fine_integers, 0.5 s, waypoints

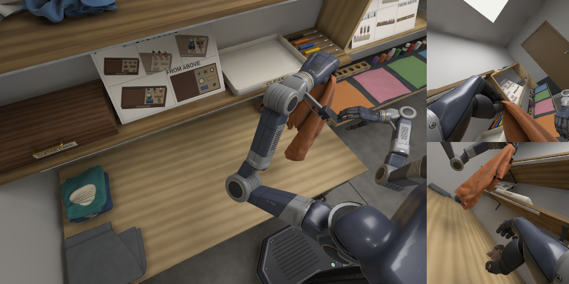R 452 -312 190, 37 56 -74, 42 61 67, 69, tips 15 5 124, 21 89 125, 4 89 125, -12 90 122, -27 89 109. L 464 -16 595, 23 -73 -64, -15 62 -77, 0, tips 15 -40 125, 23 -52 126, 3 -48 125, -12 -47 122, -28 -48 109. Base. Camera 118 536 1063, 50 -23 -84, -44 -90 -1
45168,-31207,18961,8062,26315,10223,6940,1476,477,12415,2108,8903,12522,386,8931,12514,-1222,8964,12155,-2681,8884,10882,46403,-1632,59526,-3617,26901,-12601,0,1465,-3980,12480,2251,-5199,12621,340,-4824,12470,-1232,-4682,12160,-2790,-4846,10908,0,0,0

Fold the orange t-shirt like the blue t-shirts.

45821,-27623,18412,5782,26205,12768,6971,1478,457,12412,2105,8920,12521,389,8947,12516,-1219,8980,12155,-2670,8883,10883,46485,-1640,59349,-2299,28341,-11327,0,2042,-7827,10256,1794,-2730,11390,457,-3849,11900,-1232,-4676,12160,-2781,-4842,10908,4,11,0
